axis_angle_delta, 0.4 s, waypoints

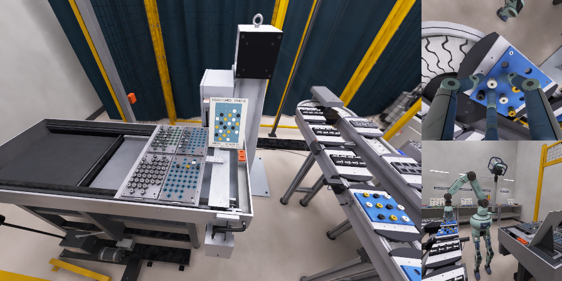R 56 -439 43, 0 0 -100, 100 3 0, 30, tips 0 -23 146, 20 12 146, -20 11 146. Base. Camera 54 211 626, 75 1 -66, 2 -100 0

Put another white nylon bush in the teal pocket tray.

position: 0.0 0.0 -0.2; rotation: -0.98 -0.11 -0.18 0.1; gripper: 2.3; thumb: 0.0 0.4 0.0; index: -0.4 -0.2 0.0; middle: 0.3 -0.2 0.0
base: -0.1 0.0 0.0
